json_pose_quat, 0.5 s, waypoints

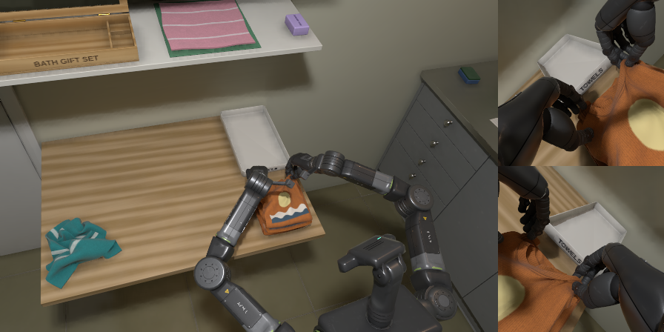R 709 -53 78, 7 11 -99, 96 25 10, 0, tips 17 44 122, 23 57 125, 4 56 124, -12 52 121, -27 54 109. L 698 79 78, 7 -12 -99, -92 36 -11, 32, tips 15 -24 125, 22 -71 126, 4 -70 125, -13 -71 122, -28 -72 109. Base. Camera -48 537 1244, 56 -30 -77, -36 -93 9
{"right": {"position": [0.709, -0.053, 0.078], "rotation": [0.004, -0.610, -0.790, -0.066], "gripper": 0.000, "thumb": [0.017, 0.044, 0.122], "index": [0.023, 0.057, 0.125], "middle": [0.004, 0.056, 0.124], "ring": [-0.012, 0.052, 0.121], "little": [-0.027, 0.054, 0.109]}, "left": {"position": [0.698, 0.079, 0.078], "rotation": [0.006, 0.559, -0.826, 0.070], "gripper": 0.032, "thumb": [0.015, -0.024, 0.125], "index": [0.022, -0.071, 0.126], "middle": [0.004, -0.070, 0.125], "ring": [-0.013, -0.071, 0.122], "little": [-0.028, -0.072, 0.109]}, "base": [0.000, 0.000, 0.000]}

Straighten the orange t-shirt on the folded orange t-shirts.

{"right": {"thumb": [0.019, 0.066, 0.111], "index": [0.020, 0.040, 0.118], "middle": [0.005, 0.050, 0.121]}, "left": {"position": [0.698, 0.079, 0.074], "gripper": 0.030, "thumb": [0.015, -0.023, 0.125], "index": [0.021, -0.070, 0.126], "middle": [0.004, -0.069, 0.125], "ring": [-0.013, -0.070, 0.122], "little": [-0.028, -0.073, 0.109]}}
